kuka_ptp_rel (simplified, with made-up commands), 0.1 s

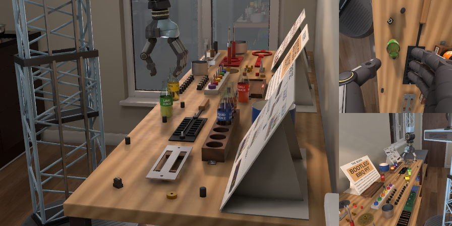R joints -20 50 2 132 11 -4 -32, 480 181 176, 4 4 -100, 73 69 6, 64, tips 0 -44 176, 30 42 178, 0 43 178, -30 42 178. Torso joints 863. Base. Camera 1930 -724 546, -81 51 -30, 54 84 -3

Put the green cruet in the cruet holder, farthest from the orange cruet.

PTP_REL {A1 -0.08, A2 0.03, A3 -0.03, A4 0.12, A5 0.01, A6 -0.11, A7 0.02}
GRIP(64.3)
